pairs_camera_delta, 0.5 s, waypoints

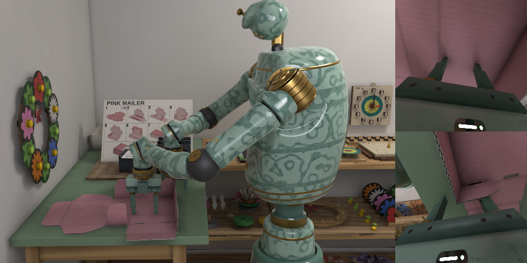R -86 207 1625, 2 98 21, -100 4 -7, 70. L -175 264 1465, 1 97 23, 100 -1 1, 61. Base. Camera 600, -1 -97 -22

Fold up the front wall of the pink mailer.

R: position x=+23 y=+9 z=-46 rotation rx=-0.1 ry=+0.0 rz=+0.2 grip=+1 | L: position x=+1 y=+7 z=+1 rotation rx=+0.1 ry=+0.3 rz=-0.1 grip=+1 | base forward=+0 left=+0 turn_left=+0.0
